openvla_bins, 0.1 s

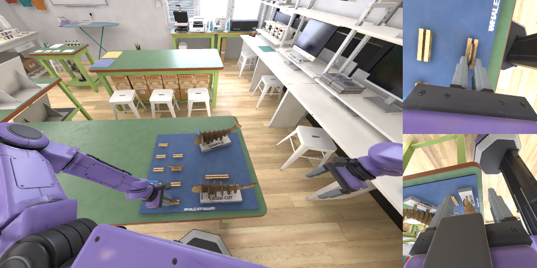R 444 198 517, -42 61 67, 4 75 -66, 70. L -165 334 666, 39 60 70, 4 75 -66, 14. Base. Camera 762, 0 -66 -75

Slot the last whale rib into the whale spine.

128 128 128 128 128 128 190 128 128 128 128 128 128 1 128 128 128
